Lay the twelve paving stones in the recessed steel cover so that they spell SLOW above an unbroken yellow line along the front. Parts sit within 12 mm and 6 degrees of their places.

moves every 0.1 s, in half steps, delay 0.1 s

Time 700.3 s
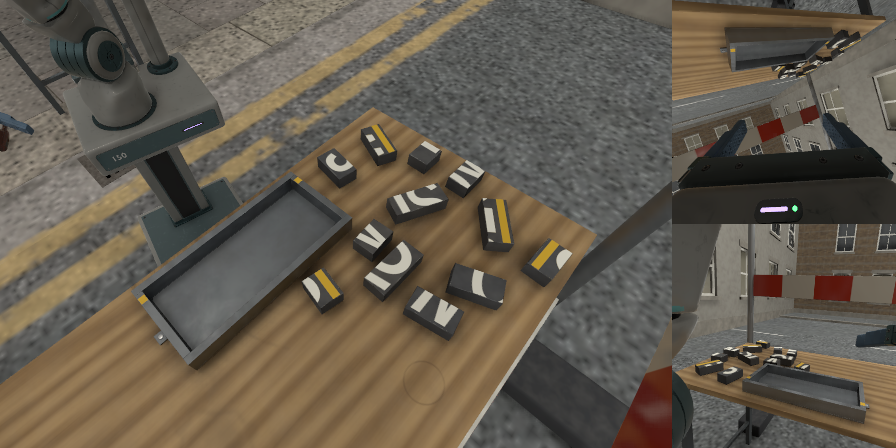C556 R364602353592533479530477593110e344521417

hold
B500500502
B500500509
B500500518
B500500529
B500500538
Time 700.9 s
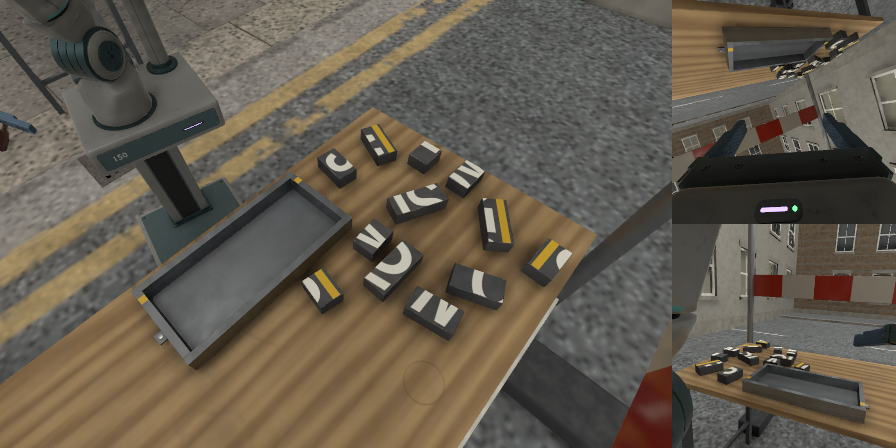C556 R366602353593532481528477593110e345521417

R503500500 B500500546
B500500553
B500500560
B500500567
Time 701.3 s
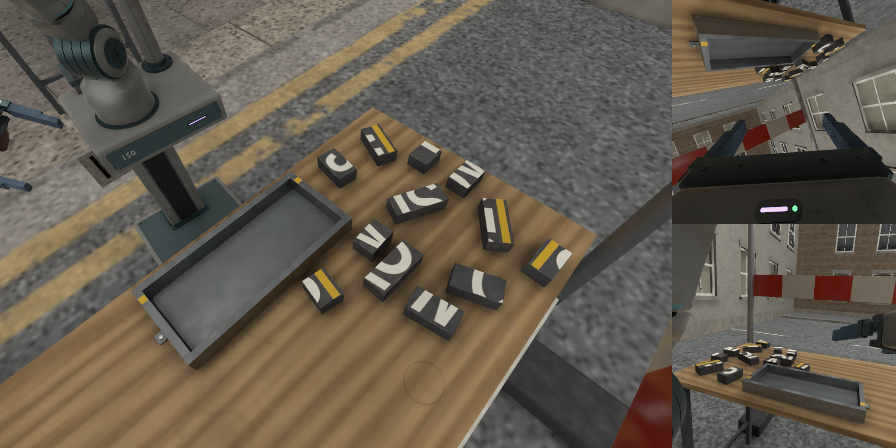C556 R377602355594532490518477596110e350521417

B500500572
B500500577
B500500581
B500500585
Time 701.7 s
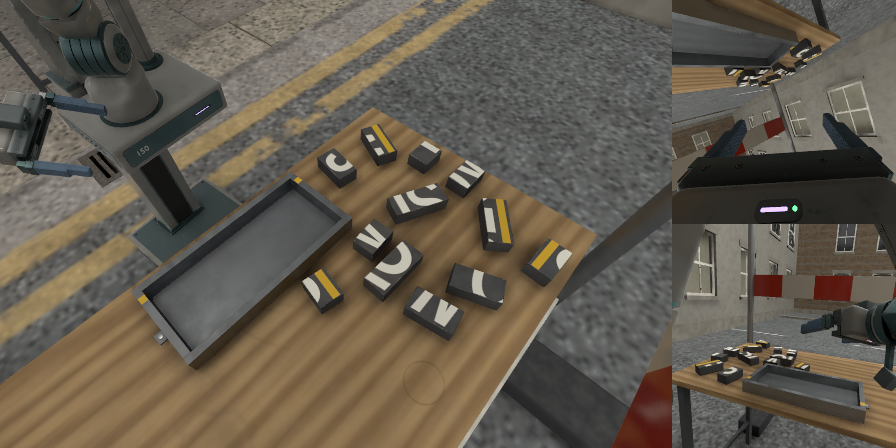C556 R399602364594533511496477597110e359521419

R501500502 B500500586
B500500587
B500500587
B500500586
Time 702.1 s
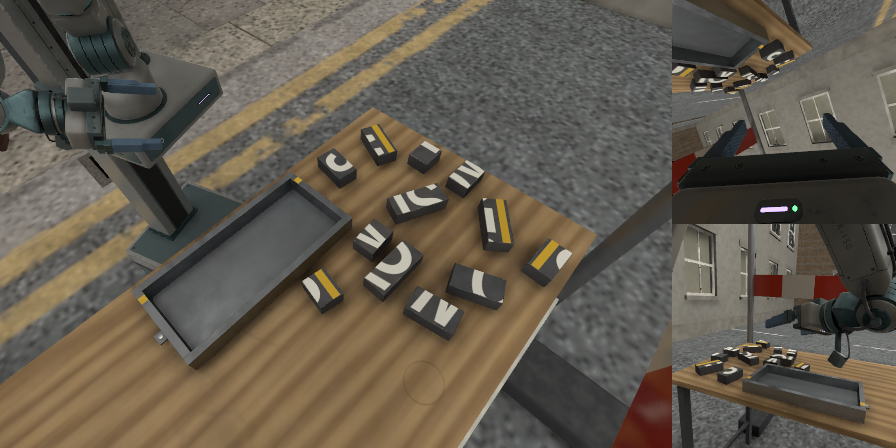C556 R418602378589533531476476594110e368521423

B500500584
B500500580
B500500576
B500500571
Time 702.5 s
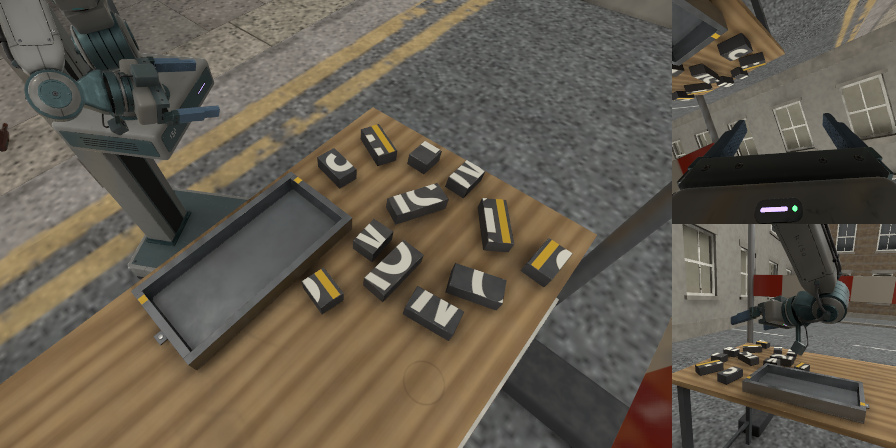C556 R436602397579533552454477586110e376521429

B500500565
R499500498 B500500558
B500500550
B500500542
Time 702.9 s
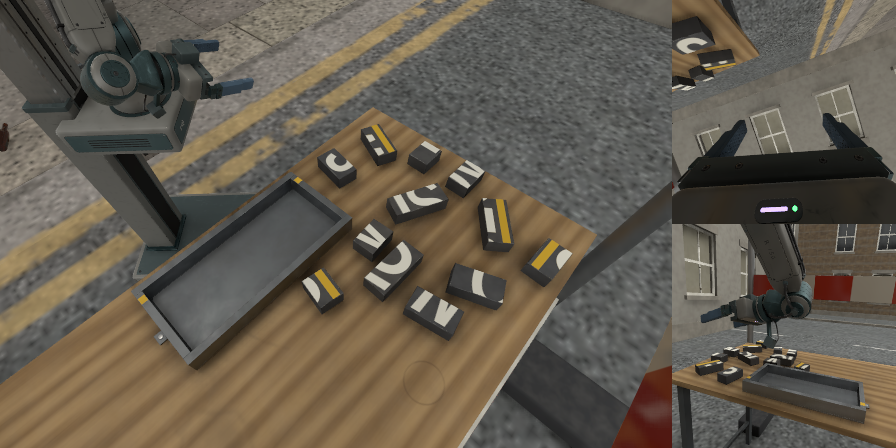C556 R447602418566533568436477573110e382521435

B500500533
B500500524
B500500515
R500500497
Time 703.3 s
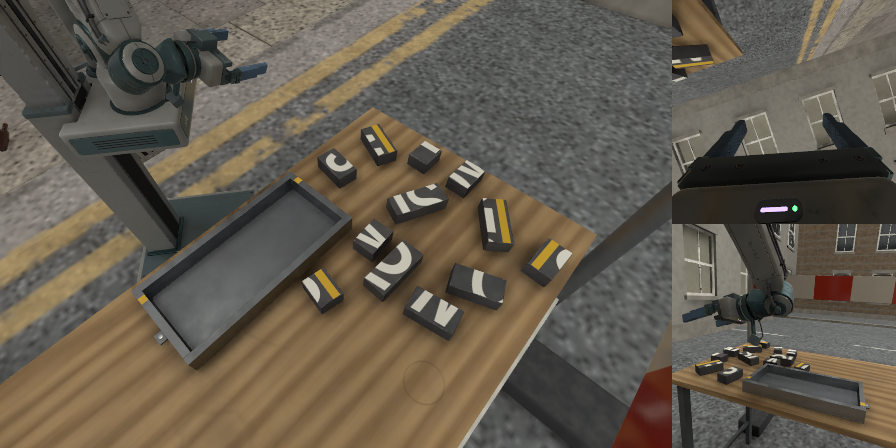C556 R451602428559533574429477566110e384521438

B507500501
B520500500
B535500500
B548500500
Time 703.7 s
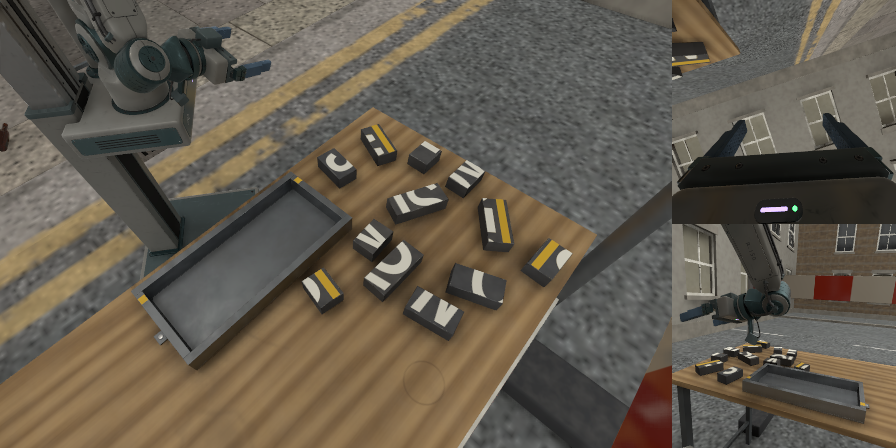C556 R453602429558532575428477566110e387521439

B557500500
B562500501
B564500501
B562500501
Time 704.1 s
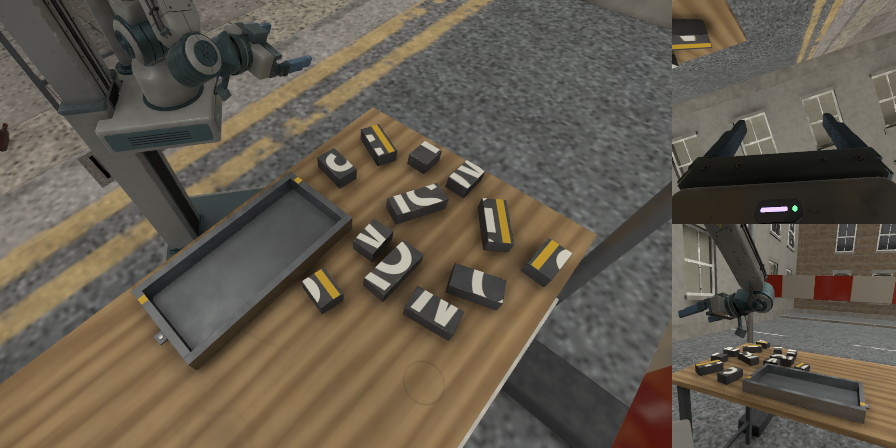C556 R476602433558532575428477566110e409521442

B557500501
B547500501
B536500501
B522500500
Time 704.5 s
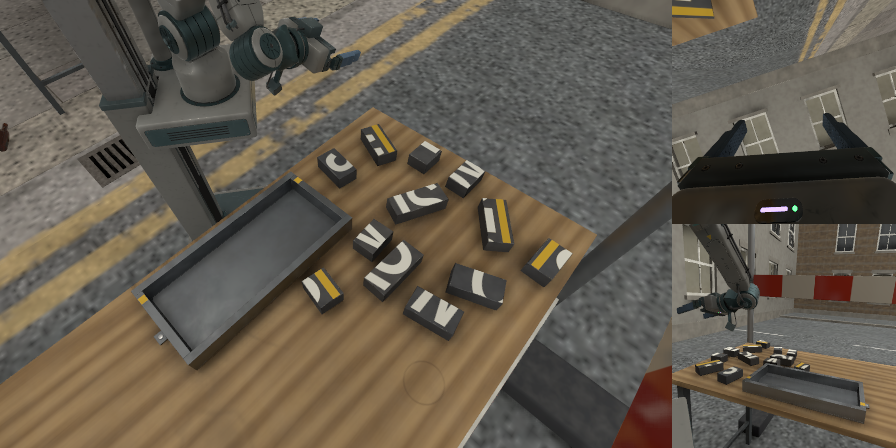C556 R500602437557533575428476565110e433521446

B509500498
B501500491
B501500479
R499500498 B504500464
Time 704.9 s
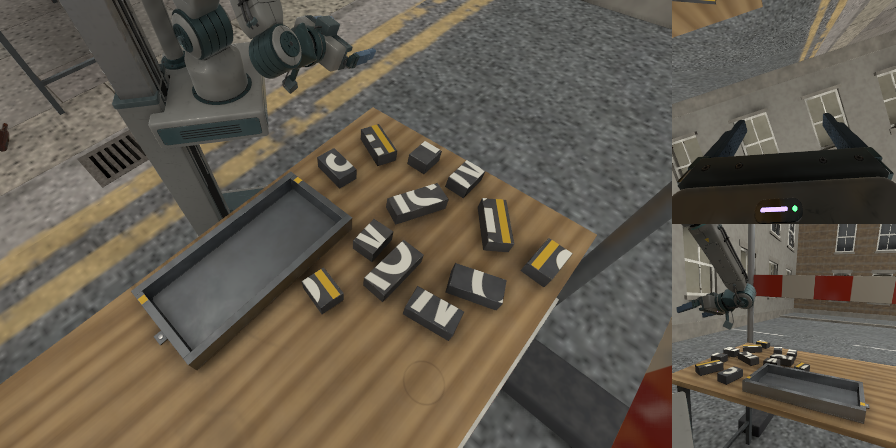C556 R506602438557533575428476565110e439521447

B507500451
B508500441
R499498498 B509499433
B510499426
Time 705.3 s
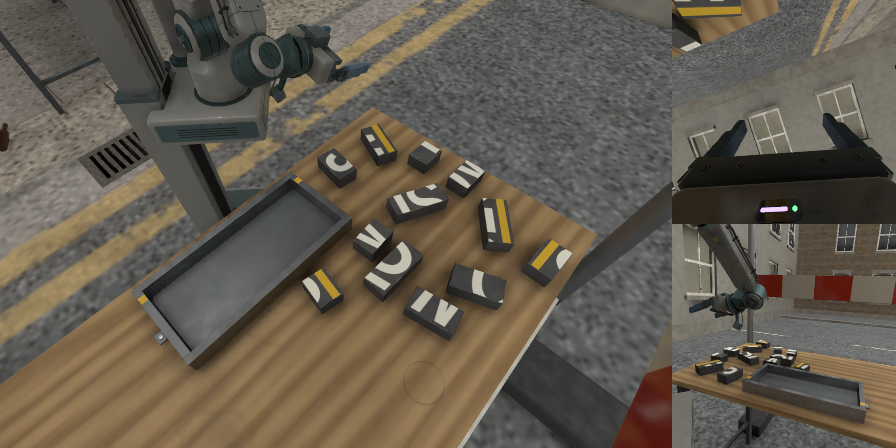C556 R503602425567533567437477574110e438521442

B511499421
B511499420
B511499421
B511499424
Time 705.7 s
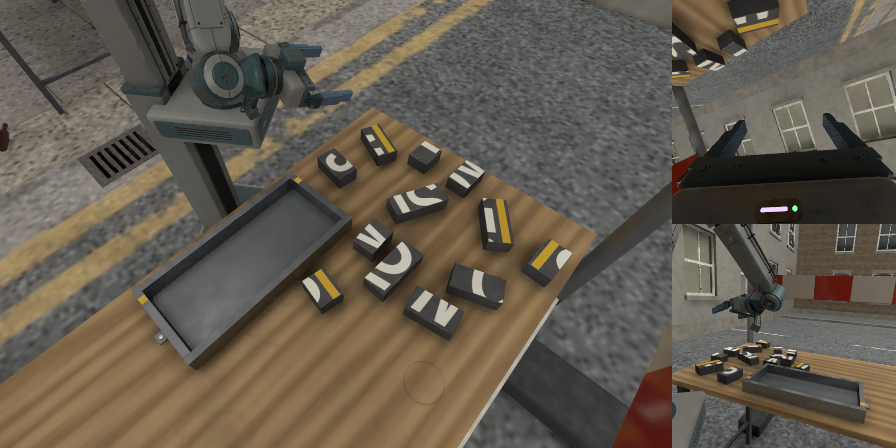C556 R495602404580533551455476586110e436521435

B510499429
B508499436
B507500447
B506500458
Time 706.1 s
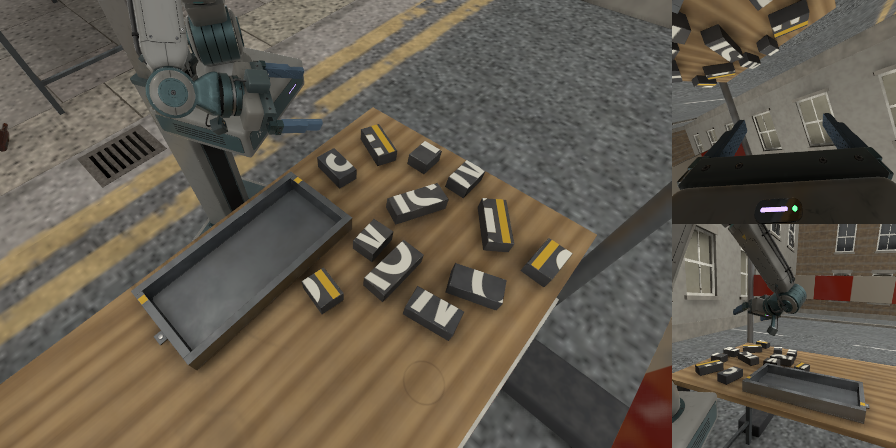C556 R484602386589533533474476594110e433521429

B504500471
B502500484
R501500502
hold
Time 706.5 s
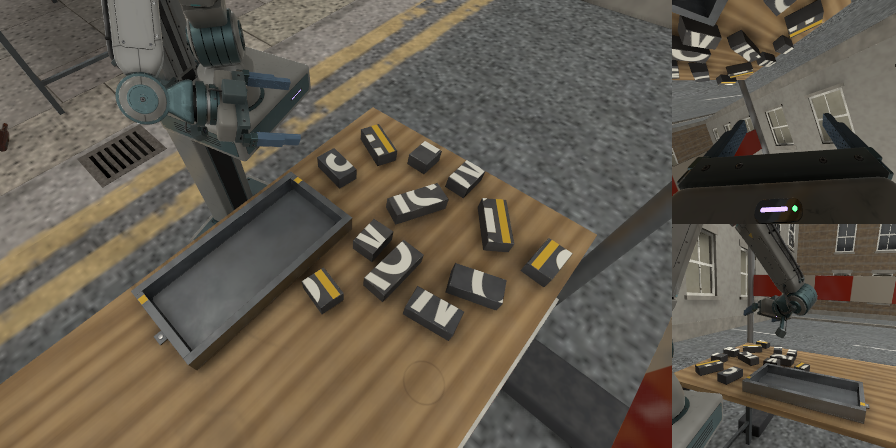C556 R478602379591533525482476596110e431521427

hold
hold
hold
R505508496495498507497
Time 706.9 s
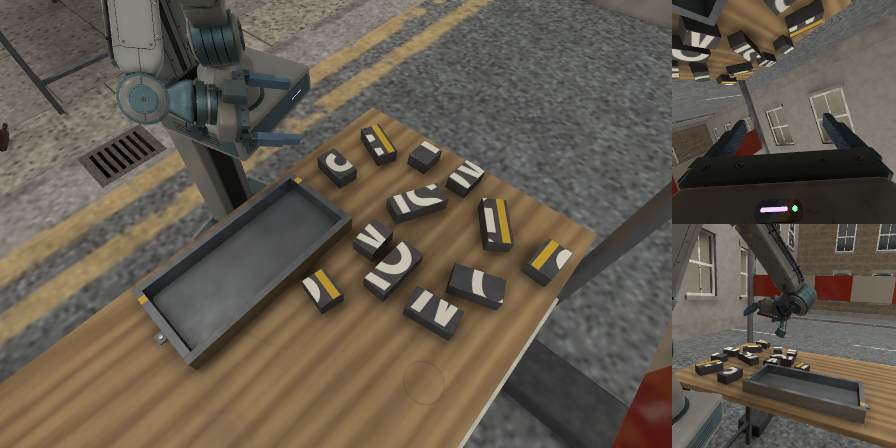C556 R478602379591532525482477596110e431521427

R508518491490494513494
R516528485485492520500
R520534484482488525500
R522536482480488529500
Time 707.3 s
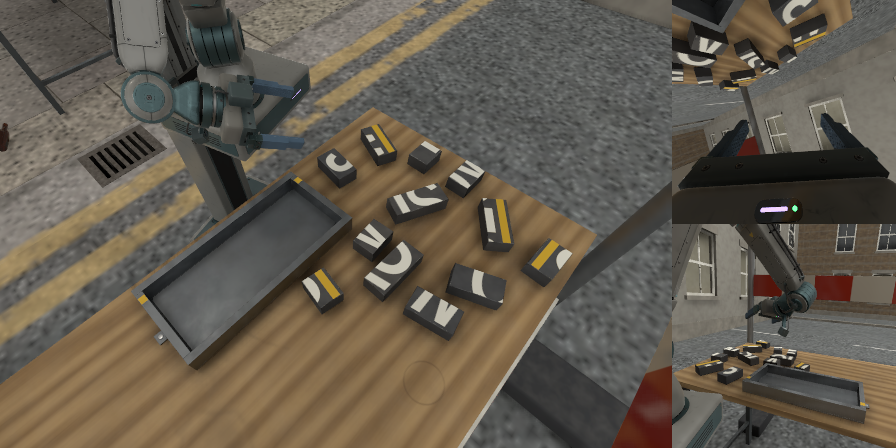C556 R480605377587541526481481596104e432521427

R522536482478488531495
R520536481478488531500
R520536481478488531497
R522536479478488531500
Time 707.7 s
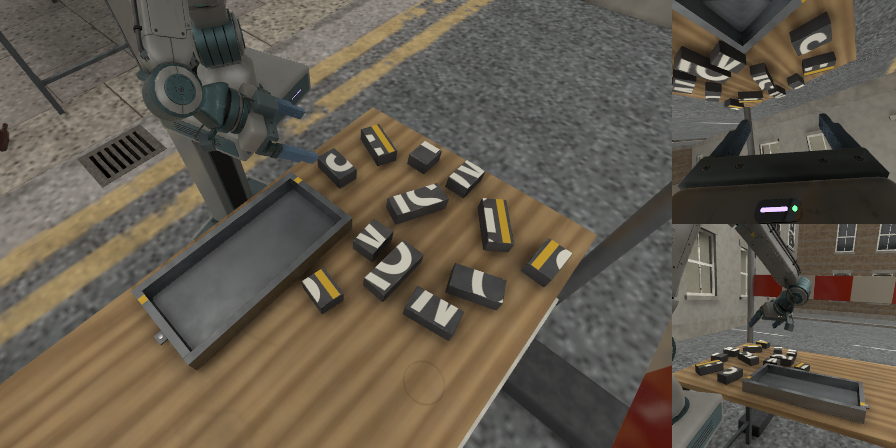C556 R485613373574562525475490596099e436521427

R523536481478488531497
R523536481478488531500
R522536482478488531497
R522536482478488531500
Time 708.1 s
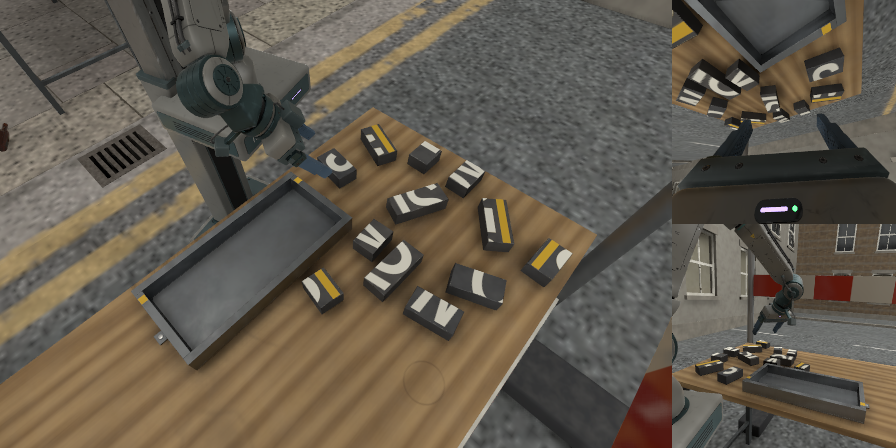C556 R489620369556580520468499595093e440522427

R522536482480488529497
R522536482480488529500
R522536479478488531497
R523534481478488531500
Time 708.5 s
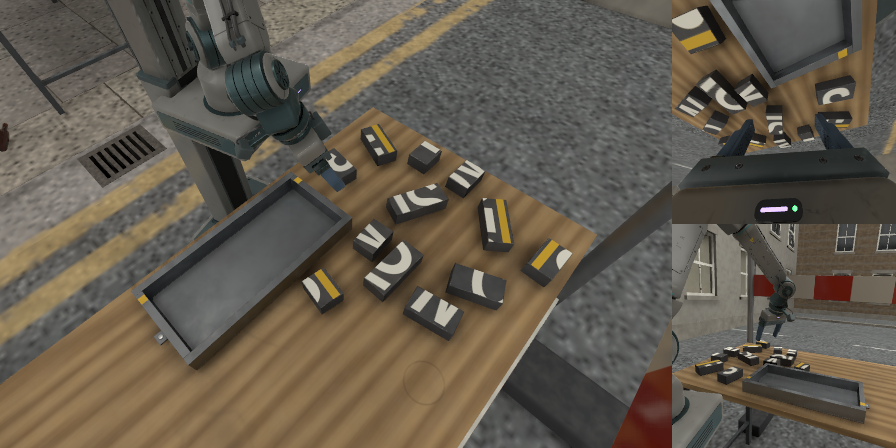C556 R494628365536593512459504591087e446524426

R524534483478488531497
R523536484478486531500
R522536482478486531500
R523534481480488529500
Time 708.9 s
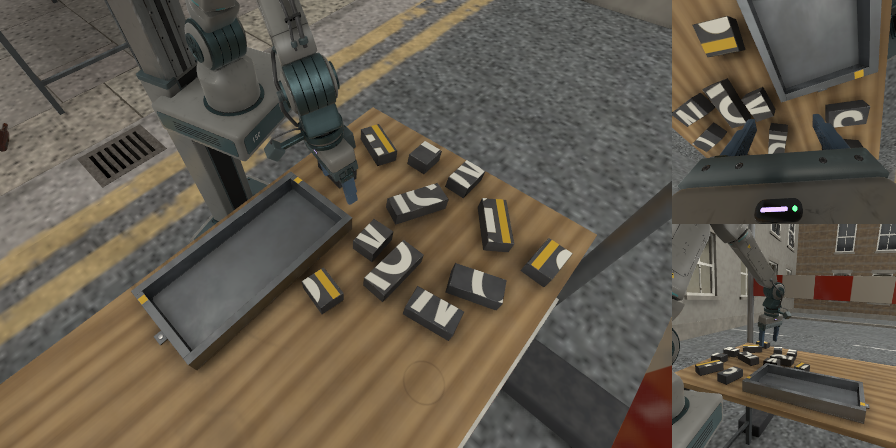C556 R498634361517599501451508587081e456527425

R523534481480488529495
R523536481478488531500
R523536484477488529497
R523532484477488529500
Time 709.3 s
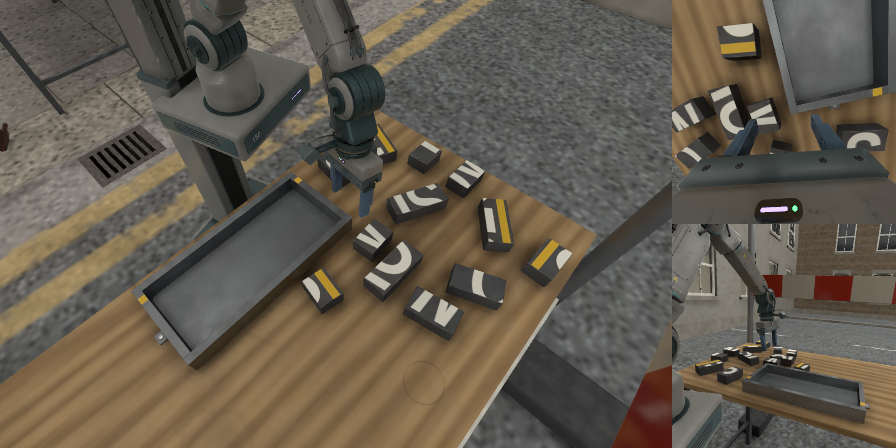C556 R504642357494599485440508580076e470532426

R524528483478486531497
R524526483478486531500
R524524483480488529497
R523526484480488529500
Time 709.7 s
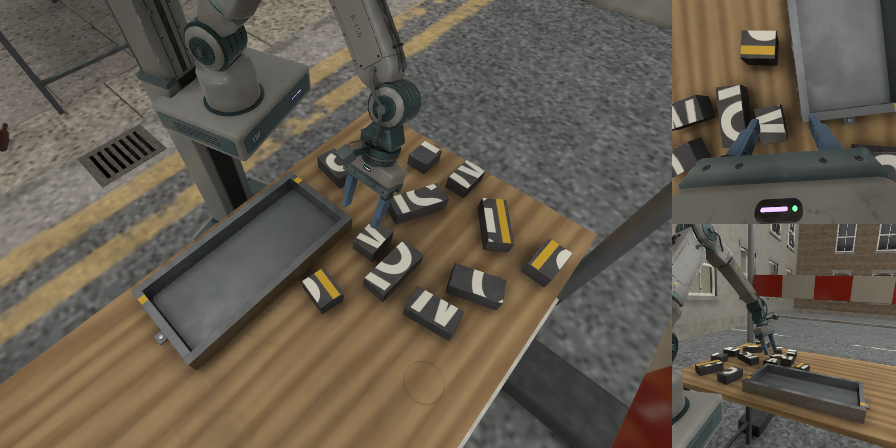C556 R508648354477593471432506573070e485541430

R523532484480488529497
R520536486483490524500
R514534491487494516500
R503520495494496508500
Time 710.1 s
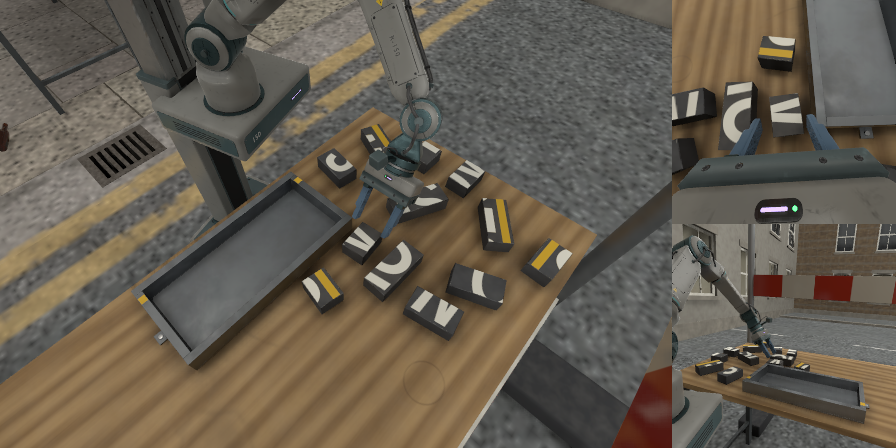C556 R514655350461580455425501566064e499553434

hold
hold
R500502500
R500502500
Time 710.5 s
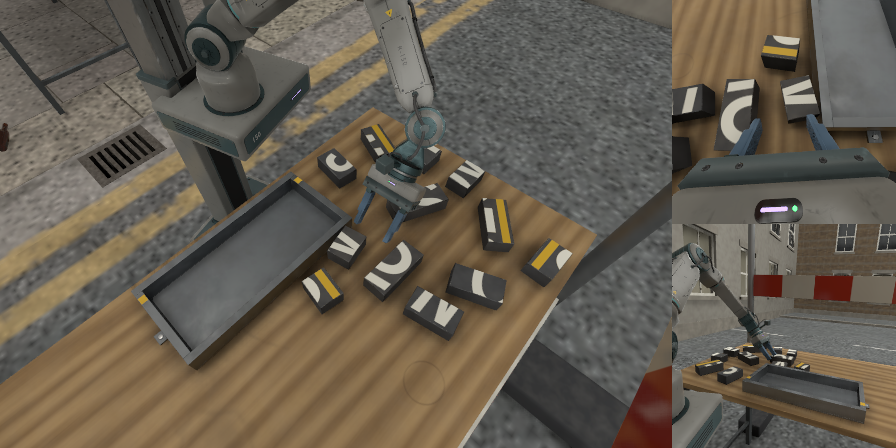C556 R514657349459577452424500565064e502556435

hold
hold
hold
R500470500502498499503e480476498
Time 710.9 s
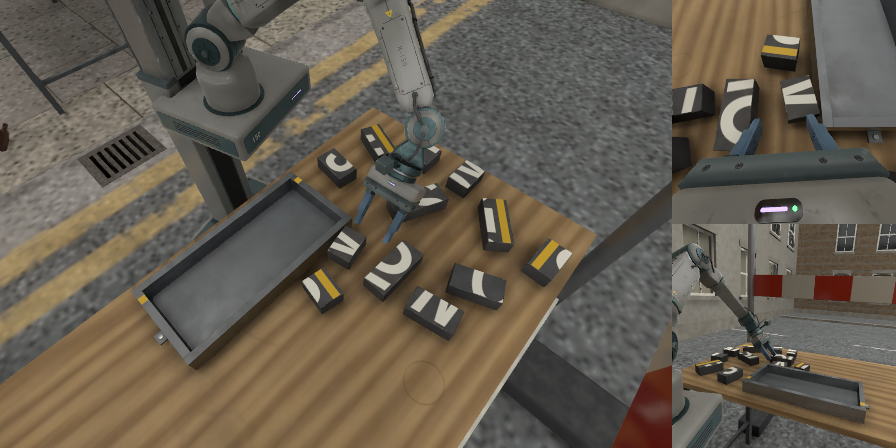C556 R514657349459577452424500565064e502556435

R499444498503492497505e464454501
R495442497508482494500
R493464495511470491500
R492484494514466491500
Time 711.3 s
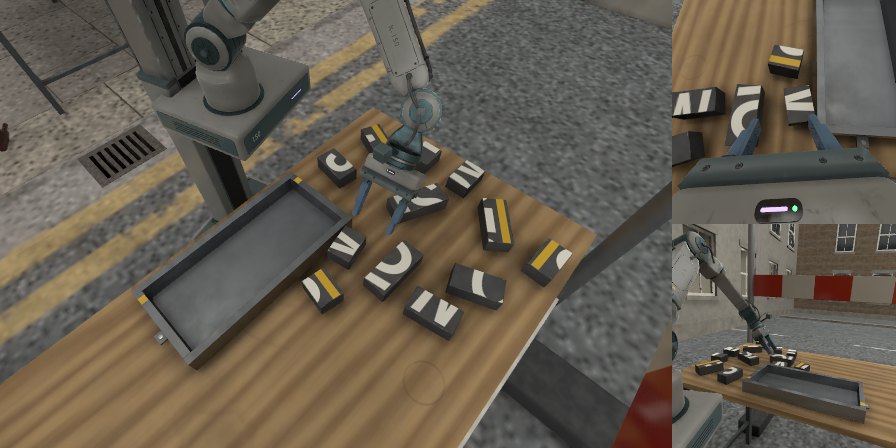C556 R514648349466580451418500558069e496549435

R491494495512464493504
R489500493512462496500
R492500494512462496503
R492500494510462497500
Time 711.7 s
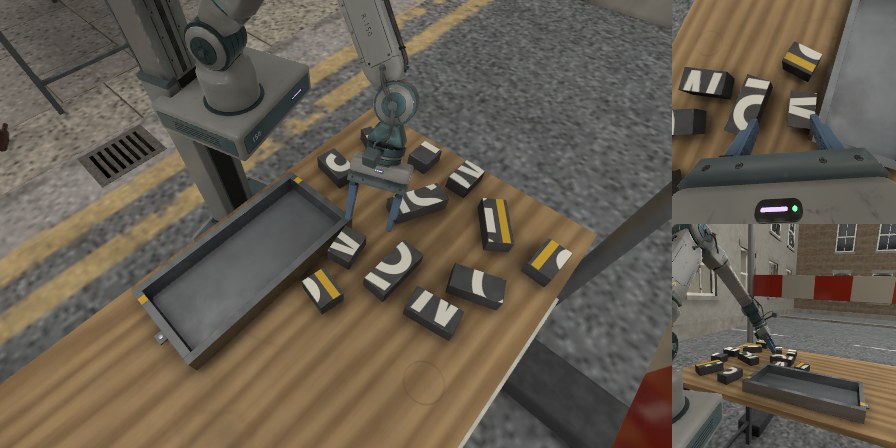C556 R512647348481585452407500537073e486540432

R492500494510462497500
R492500496509462498500
R491500495506462498505
R493500495504462499500
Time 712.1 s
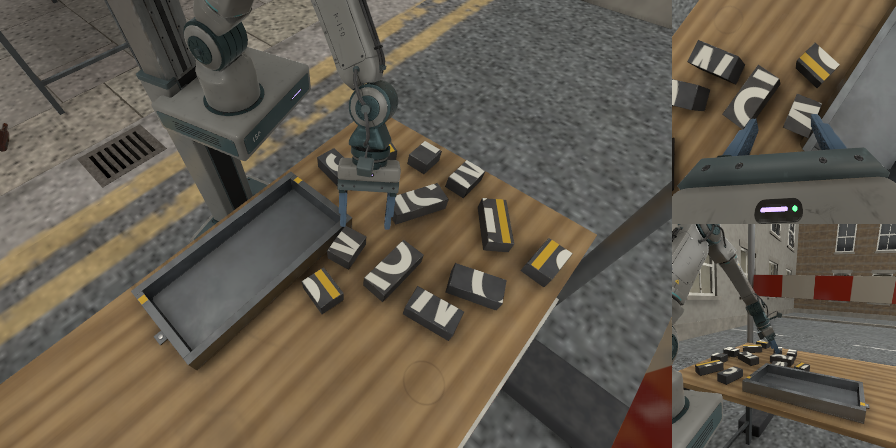C556 R510647347495589455401500511076e476535427

R492500496503460500500
R493498495500460500500
R492500496499462498504
R492500496497462497500
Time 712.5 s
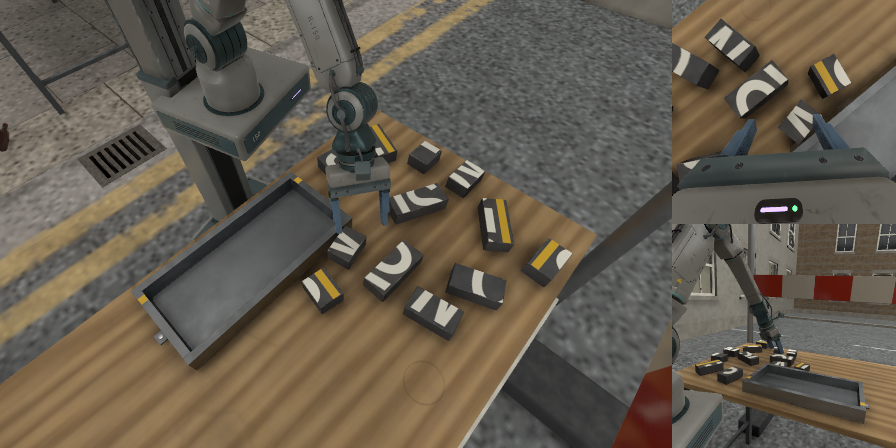C556 R509647346508590456402500482081e468533422

R489500496496462498500
R489498496495462497500
R493498498493462495505
R492498496492462494500
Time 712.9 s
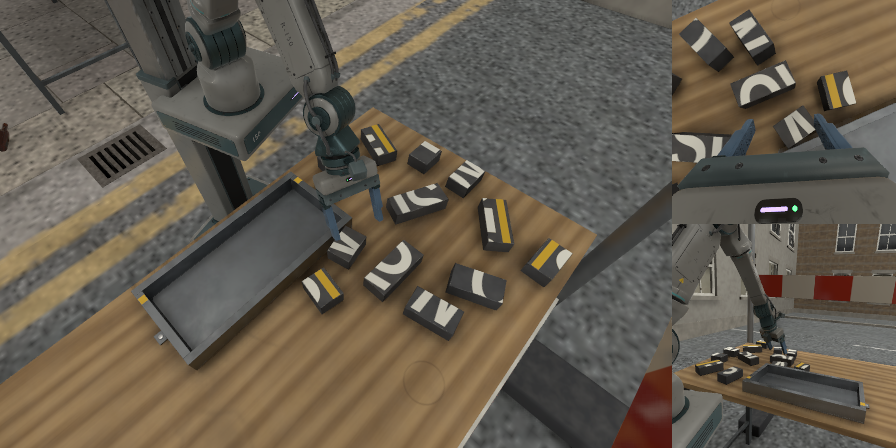C556 R507647345523588458412500453090e459531417

R490500498492462494500
R490504498491462492500
R490508498490462490505
R490516498490464488500
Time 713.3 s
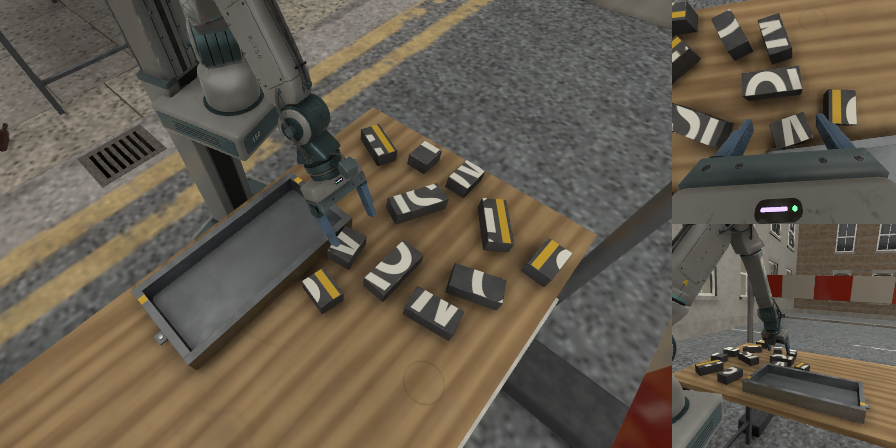C556 R505648344538584461428500430095e446531410

R492524499490466488500
R494534499494476489500
R497538500496486493500
R500528500497492497500
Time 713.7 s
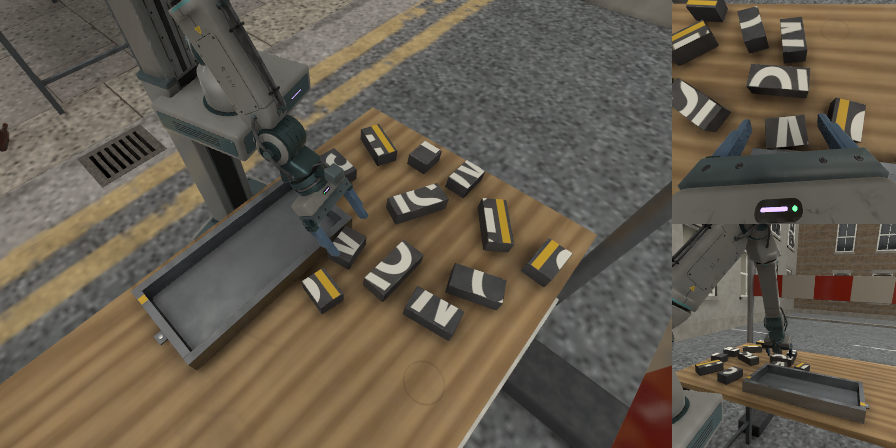C556 R503653344552578466444500417095e435535400

R500512500499498498503
hold
hold
hold
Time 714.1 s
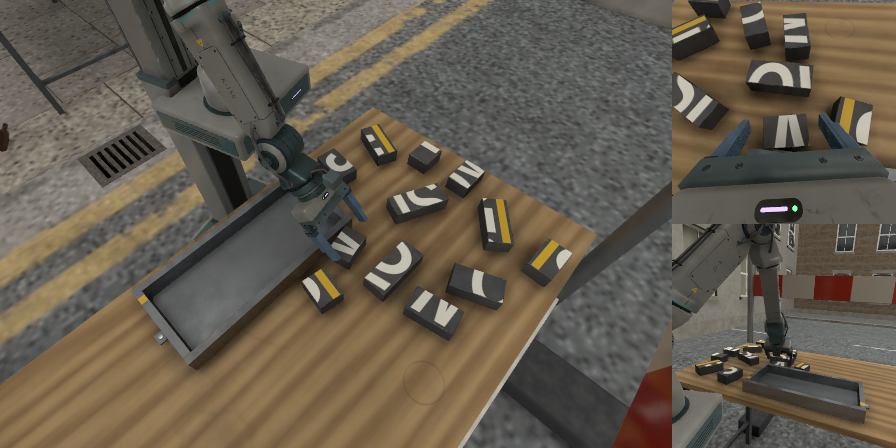C556 R503656344553577466446500416098e436538398

R497518500
R496534501498500501500
R497532500
R498516501
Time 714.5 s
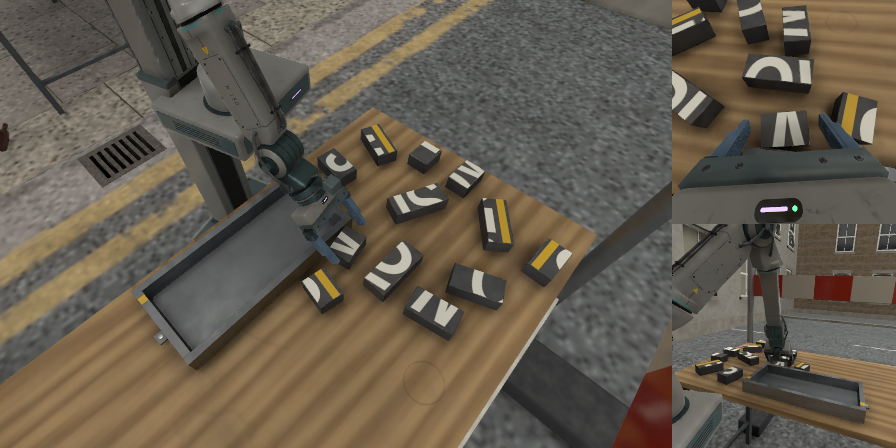C556 R503659344553577466446500416098e438539396

hold
hold
hold
R500500500500500500463
hold
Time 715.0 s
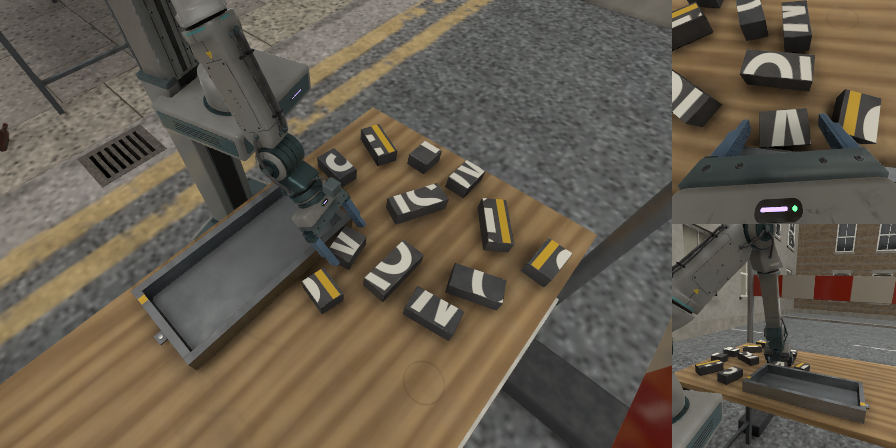C556 R502661344553578465446499416098e440540396

hold
hold
hold
hold
R502474499
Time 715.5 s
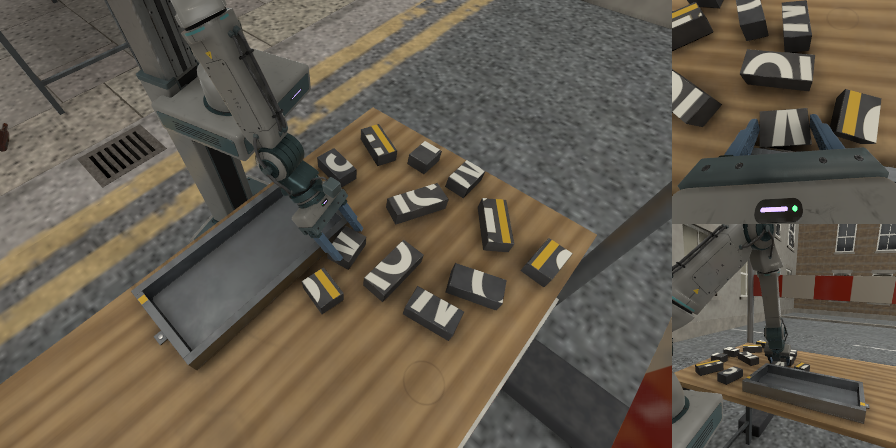C556 R502661344553577465446500416073e440540396

R502446499
R500414500
R498400501
R498396494
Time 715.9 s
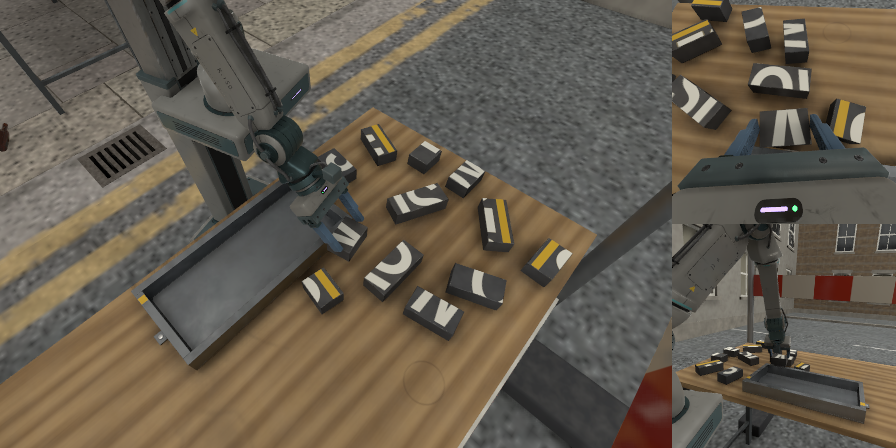C556 R503650345552578465446499416073e433536400

R494402479499504498500
R482432450500512497500
R472468422500520497500e470518483
R465492407500528500500e503514482
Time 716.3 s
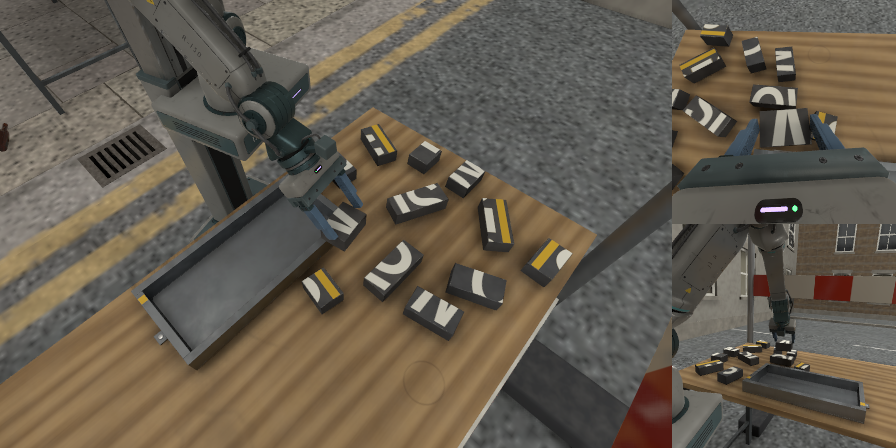C556 R501634340551578463442499418073e416534403

R462496410500532500500
R467496429499530498500
R471498449499524498500
R483496473500514500500
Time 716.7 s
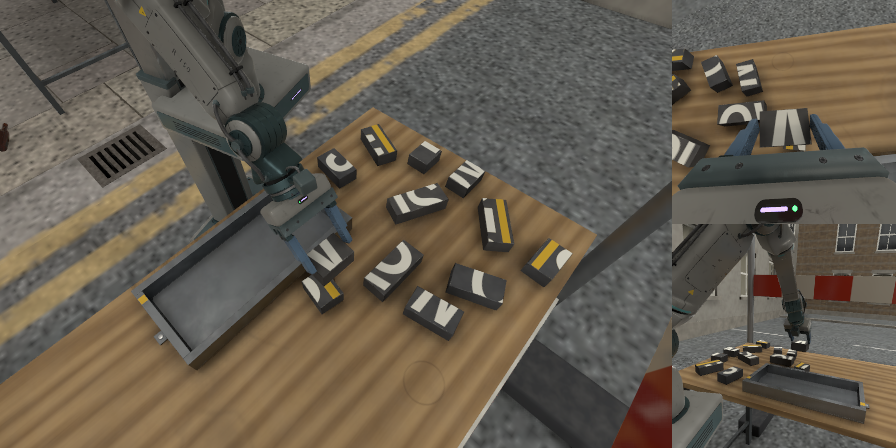C556 R493633322543578454427500432073e418536400

hold
hold
hold
R489500483500510500500
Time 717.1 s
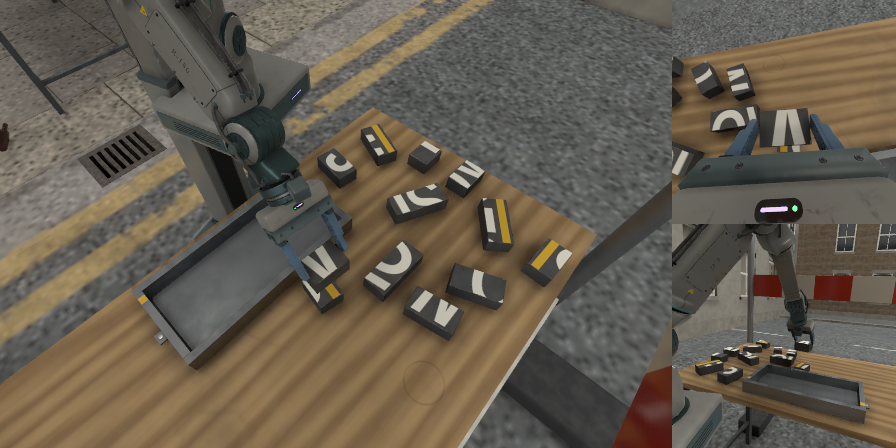C556 R491633318540578451423500437073e420536400

R477500465500522500500
R468500454500532500500
R462498451498538501500
R460496455498540501500
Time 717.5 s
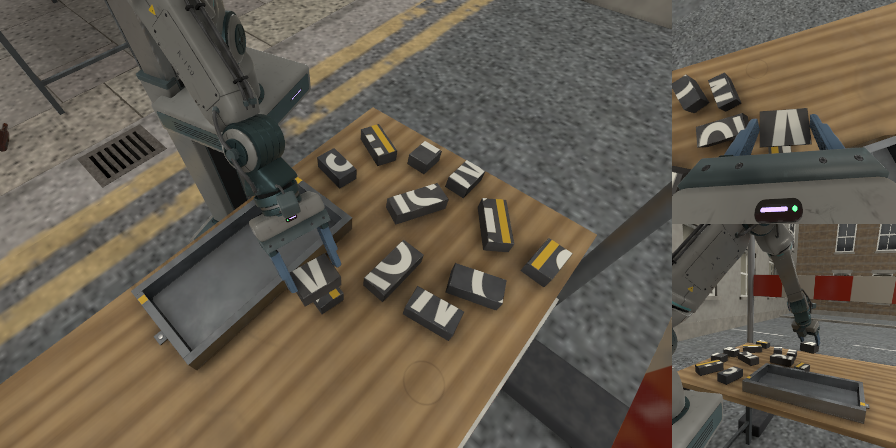C556 R486634311531578446413500450073e426535400

R461494459500540500500
R461496465499540498500
R459496469499540498500
R463496474498540501500
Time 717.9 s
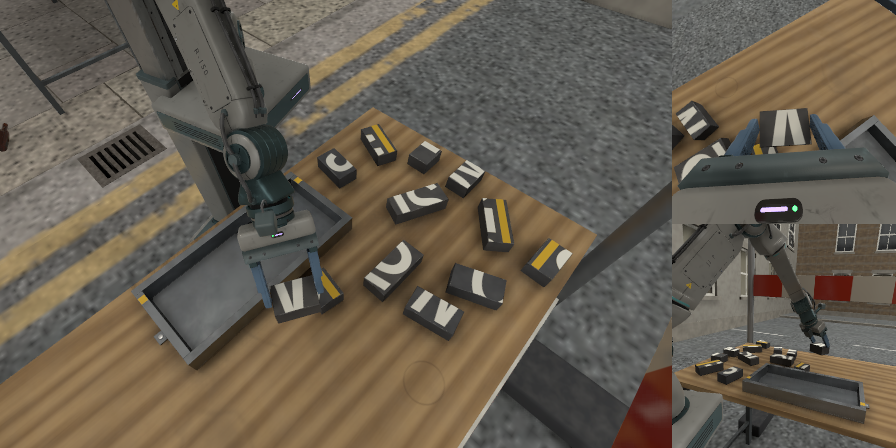C556 R478633303515578439403500477073e438535402

R462498479501540502500e538508500
R465498482500540500500e532510497
R463498484500540500500e527512496
R464496488498540501500e529512494
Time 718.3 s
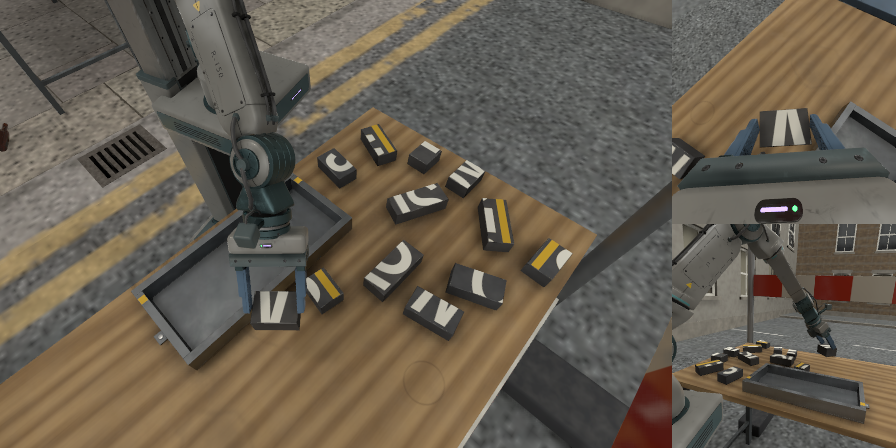C556 R470633298496578437400500506073e447536402

R465498492500540500500
R465498492500540500500
R467498494500540500500
R469498497500540500500
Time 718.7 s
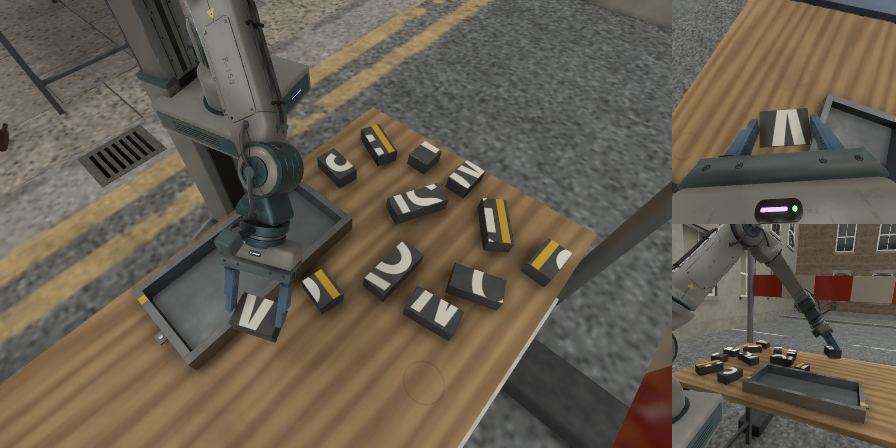C556 R463633296478578441406500534073e452539401

R466498499500540500500
R466496499498540501500
R467498501498540501500
R470498504500538500500
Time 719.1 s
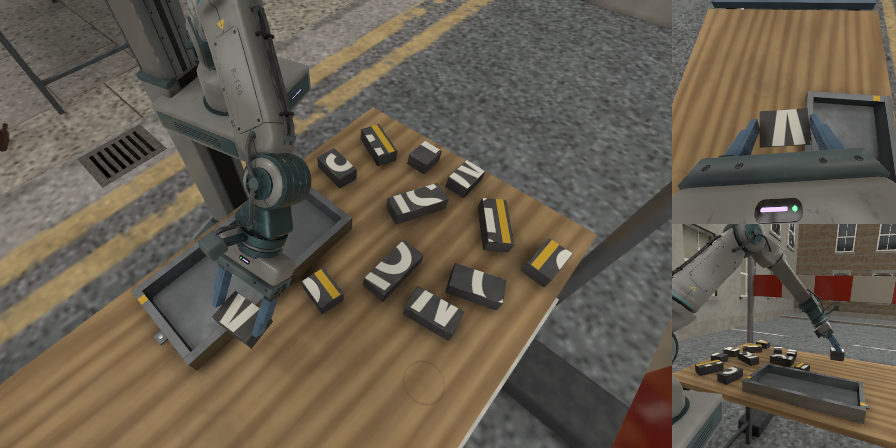C556 R456633296462578450420500560073e456542398

R468498505500538500500
R468496505500540500500
R469498507500540500500
R471498508500540500500
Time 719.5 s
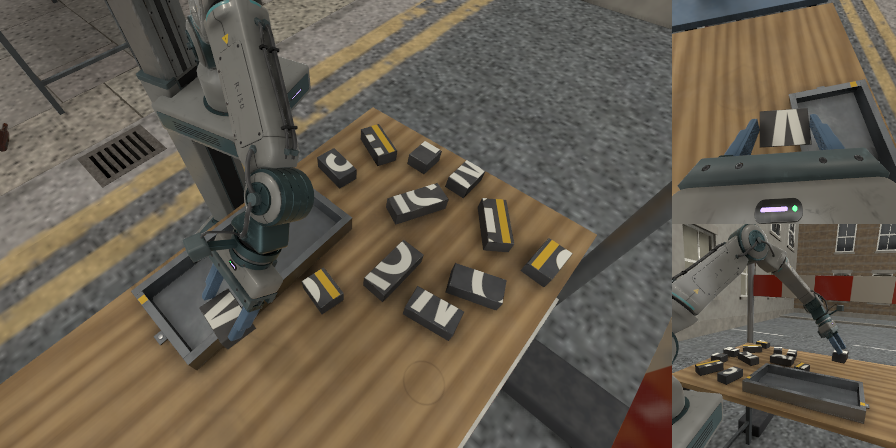C556 R450633297450578463440500580073e458547395

R468498511498540501500
R470496511498540501500e498524478
R472498513501538502500
R470496511500538500500
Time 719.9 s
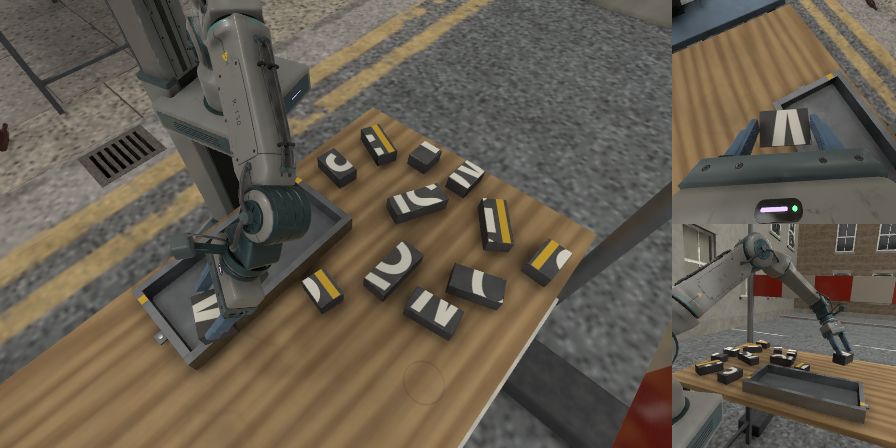C556 R443633299441578478466501594073e459551391

R469498513500540500500
R471496516500540500500
R471498516500540500500
R471498516500540500500
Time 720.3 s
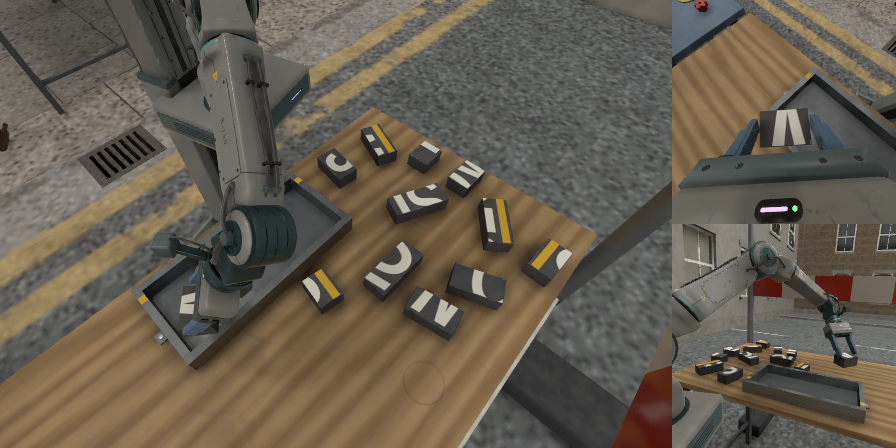C556 R437633302438578496494500600073e458557386

R471498516501540502500
R473498517501540502500
R474498519498538501500
R472502520498538501500
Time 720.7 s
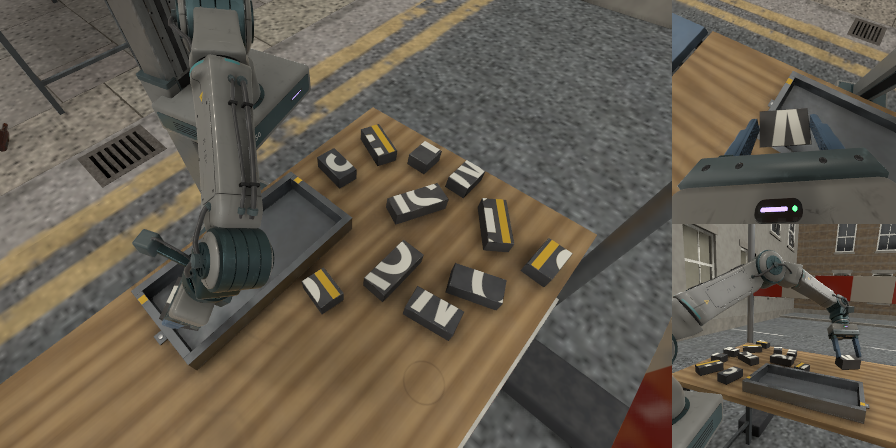C556 R431633305439578514523500597073e456563381

R472504520500540500500
R474508519501540502500
R474512519501540502500
R475524523500540500500
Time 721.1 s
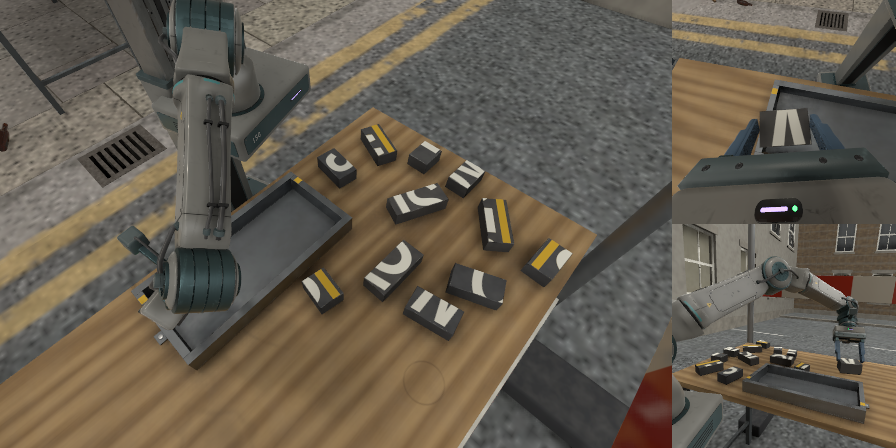C556 R426635309445578531549501587073e452567377

R474534522500538500500
R481542515501528502500
R492542509501516502500
R498528504
